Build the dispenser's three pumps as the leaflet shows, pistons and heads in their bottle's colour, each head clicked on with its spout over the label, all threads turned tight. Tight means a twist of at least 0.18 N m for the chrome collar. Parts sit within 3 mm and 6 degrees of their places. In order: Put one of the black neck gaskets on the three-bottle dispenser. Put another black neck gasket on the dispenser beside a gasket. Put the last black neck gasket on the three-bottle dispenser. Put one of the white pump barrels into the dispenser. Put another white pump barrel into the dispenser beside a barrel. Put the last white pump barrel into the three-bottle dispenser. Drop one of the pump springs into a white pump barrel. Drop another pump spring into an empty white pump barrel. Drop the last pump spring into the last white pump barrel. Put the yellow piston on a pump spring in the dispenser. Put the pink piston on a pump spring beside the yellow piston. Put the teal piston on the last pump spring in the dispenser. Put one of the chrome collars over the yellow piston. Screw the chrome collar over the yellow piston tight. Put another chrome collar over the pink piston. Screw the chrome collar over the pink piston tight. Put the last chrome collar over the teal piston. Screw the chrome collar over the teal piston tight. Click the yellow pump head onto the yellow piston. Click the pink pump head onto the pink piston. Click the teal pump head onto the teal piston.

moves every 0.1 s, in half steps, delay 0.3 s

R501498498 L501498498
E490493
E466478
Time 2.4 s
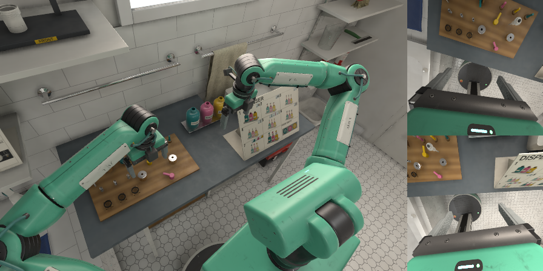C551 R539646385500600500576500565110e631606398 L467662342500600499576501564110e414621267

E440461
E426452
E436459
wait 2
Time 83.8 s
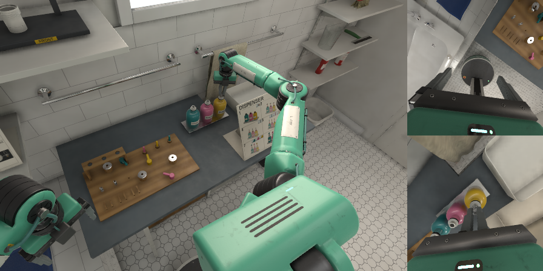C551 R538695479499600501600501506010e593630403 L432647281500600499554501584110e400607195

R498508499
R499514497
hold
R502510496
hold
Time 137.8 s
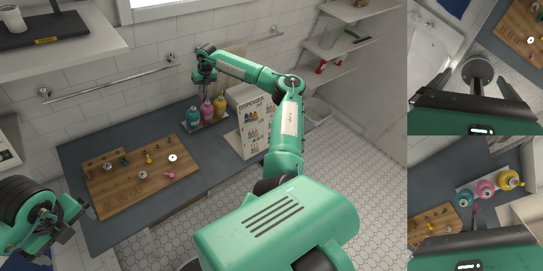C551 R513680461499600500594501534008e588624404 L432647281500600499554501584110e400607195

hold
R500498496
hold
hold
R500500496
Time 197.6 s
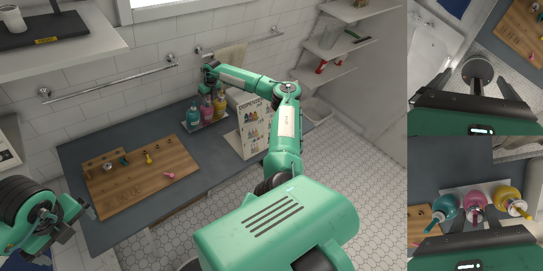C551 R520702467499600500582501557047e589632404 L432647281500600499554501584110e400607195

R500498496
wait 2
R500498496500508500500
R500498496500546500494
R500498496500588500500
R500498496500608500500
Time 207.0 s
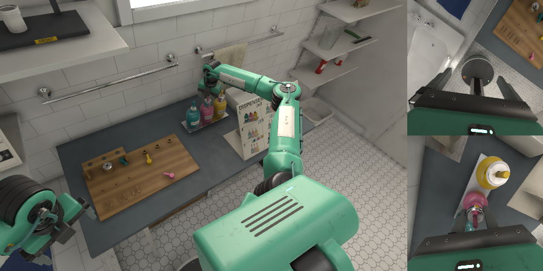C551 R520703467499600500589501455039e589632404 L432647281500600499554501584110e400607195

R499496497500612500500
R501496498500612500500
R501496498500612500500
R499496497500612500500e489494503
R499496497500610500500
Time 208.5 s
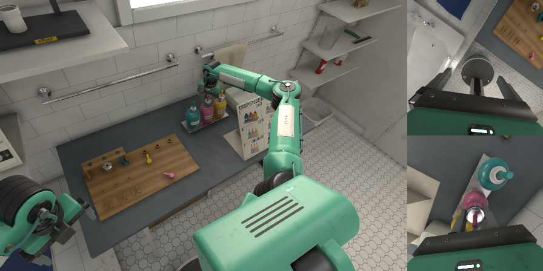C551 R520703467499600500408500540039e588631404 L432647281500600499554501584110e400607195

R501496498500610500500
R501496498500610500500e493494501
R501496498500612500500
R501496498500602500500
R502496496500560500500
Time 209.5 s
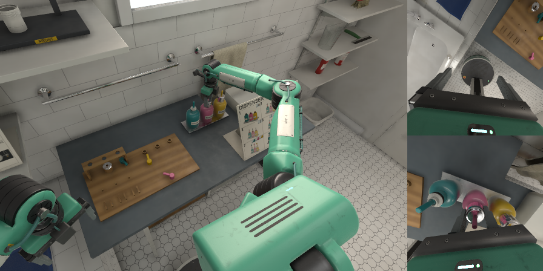C551 R520703467499600500543500590039e588630404 L432647281500600499554501584110e400607195

hold
hold
R502494496500500500510
R502494496500500500508
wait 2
R499498497500492500500
R500498496500454500500
R502498496500418500500
R502496496500400500500e492498502
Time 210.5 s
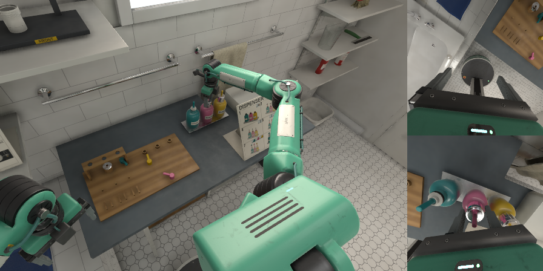C551 R520703467499600500543500590047e588630404 L432647281500600499554501584110e400607195

R501496498500398500500
R499496497502396501500
R501498498502398501500
R501496498500398500500e496500500
R502498496500398500500
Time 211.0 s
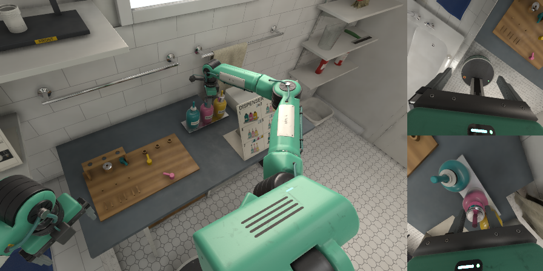C551 R520703467499600500475500597047e588630404 L432647281500600499554501584110e400607195

R500496496500398500500
R500496496500396500500e496498500
R499496497502396501500
R501498498502398501500
R501498498500398500500
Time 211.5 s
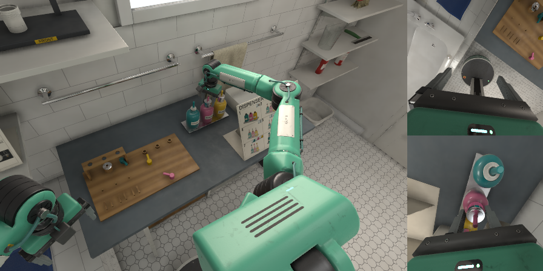C551 R520703467499600500407500536047e589631404 L432647281500600499554501584110e400607195

R501496498500398500500
R501496498500398500500e493494501
R502496496500398500500
R499496497500396500500
R500498496500398500500
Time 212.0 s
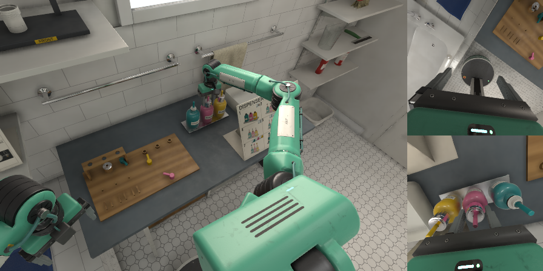C551 R520703467499600500416499445047e589632404 L432647281500600499554501584110e400607195

R501498498500398500500
R501496498499398502500
R501496498499398502500e496500500
R502496496502406501500
R500496496502444501500
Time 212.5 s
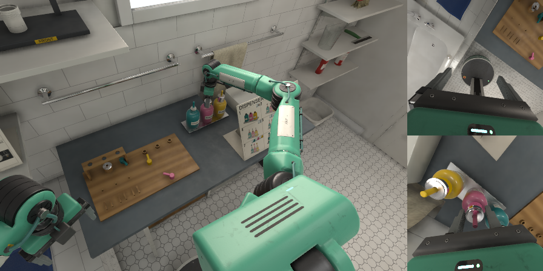C551 R520703467500600500496500400047e589632404 L432647281500600499554501584110e400607195

R500498496500480500500
R499498497
R501496498500500500487
R501496498
hold
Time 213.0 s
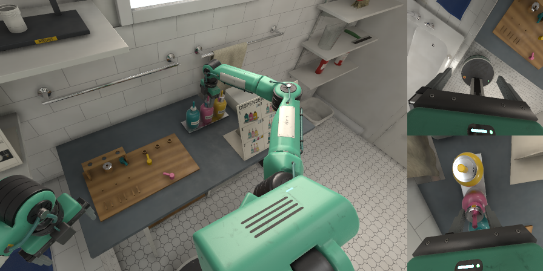C551 R520703467499600500556501417047e589632404 L432647281500600499554501584110e400607195

hold
R502496496500512500500
R502496496500550500493
R502496496500588500504e492494502
R502496496500606500500
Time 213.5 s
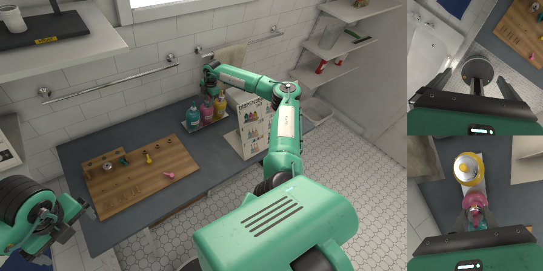C551 R520703467499600500557500418039e589632404 L432647281500600499554501584110e400607195

R502496496500610500500
R502496496500608500500
R502496496500608500500
R502496496500610500500e492496502
R502496496498610499500
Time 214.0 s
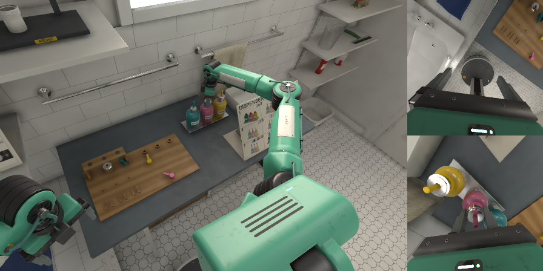C551 R520703467499600500486500401039e589632404 L432647281500600499554501584110e400607195

R502496496498608499500
R502496496500608500500e492496502
R502496496500610500500
R502496496500610500500
R502496496500608500500
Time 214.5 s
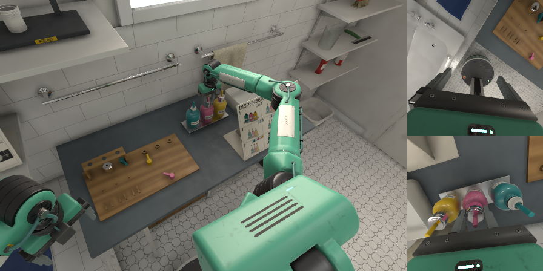C551 R520703467499600500409499459039e589632404 L432647281500600499554501584110e400607195

R502496496500600500500e492496502
R501498498500564500500
hold
R502498496
hold
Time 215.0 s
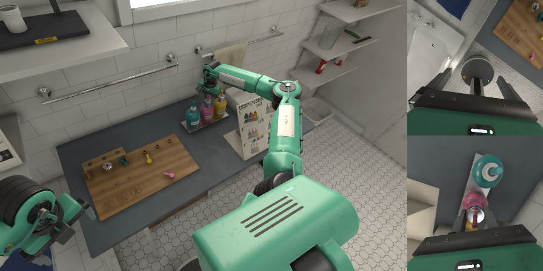C551 R520703467499600500415499552040e589631404 L432647281500600499554501584110e400607195

R502498496500502500511
hold
hold
hold
R499490497
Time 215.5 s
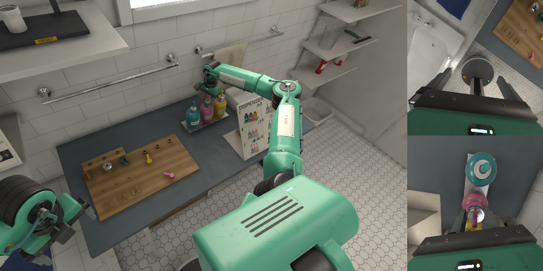C551 R520703467499600500420499560050e588631404 L432647281500600499554501584110e400607195

R499464497
R500436496
R497412489500494500500
R488406477497482501503
R472432455495460502500
R460466437494442503500e493484501
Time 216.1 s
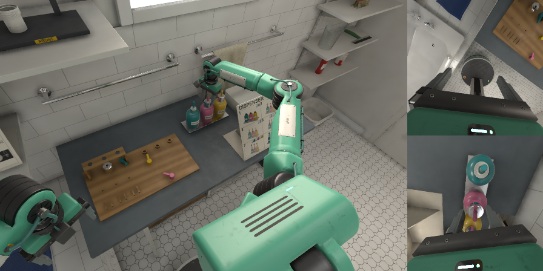C551 R520697467499600500421499561050e590630404 L432647281500600499554501584110e400607195

R456494427491432504500e490488501
R455506425489430503500e481496505
R457512426490432501500
R457514426491432500500
R456512427489430499500
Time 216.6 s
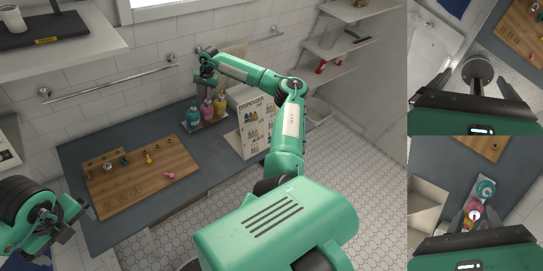C551 R512683455498600495403499525053e590626403 L432647281500600499554501584110e400607195

R455512429490430497500
R454512431490432497500
R454512431491432495500e443484508
R454510434492432493500e437482506
R453510435492430493500
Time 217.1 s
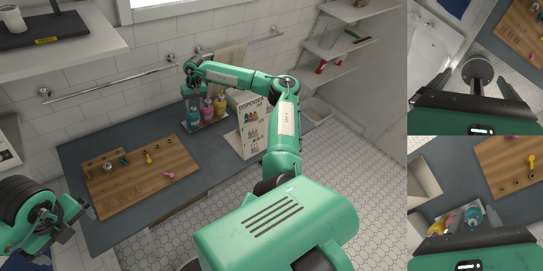C551 R502687437504599487405500468053e583626405 L432647281500600499554501584110e400607195

R452510437492430493500
R452512439495432493500
R451510441496432491500
R449512444499432490500
R448510446499432490500
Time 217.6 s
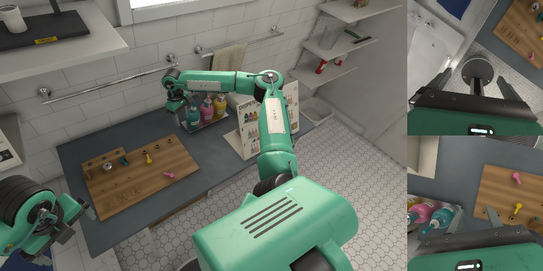C551 R488691418520597488450500413053e567623407 L432647281500600499554501584110e400607195

R448512446500432491500e417490489
R445510447502432492500e419490485
R444510448502430492500e417494481
R441512449502430492500e420496479
R439512453505432491500
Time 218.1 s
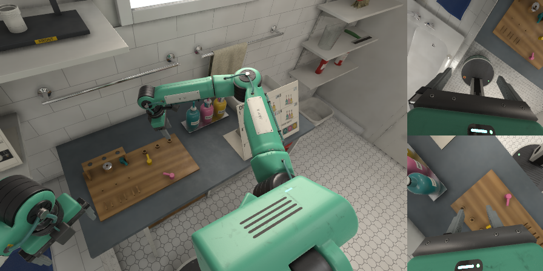C551 R474695404532595504512500401053e547621405 L432647281500600499554501584110e400607195

R437512454507432492500
R435512453507432495500
R434510454506432497500
R433510456509432496500
R431512455509430496500
